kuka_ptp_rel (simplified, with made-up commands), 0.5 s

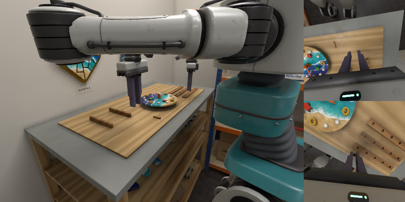R joints 89 54 -92 107 -91 87 17, 446 -253 74, 0 1 -100, 58 -82 -1, 12. L joints 90 54 -85 117 93 -94 76, 401 221 121, 0 0 -100, -21 98 0, 25. Torso joints 378. Base. Camera -54 564 334, 68 -65 -35, -70 -72 -2

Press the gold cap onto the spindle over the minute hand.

R: PTP_REL {A1 1.47, A2 -19.88, A3 2.28, A4 -12.21, A5 1.96, A6 2.86, A7 7.65}
R: GRIP(0.0)
L: PTP_REL {A1 -0.03, A2 0.00, A3 -0.02, A4 0.09, A5 -0.06, A6 0.03, A7 0.08}
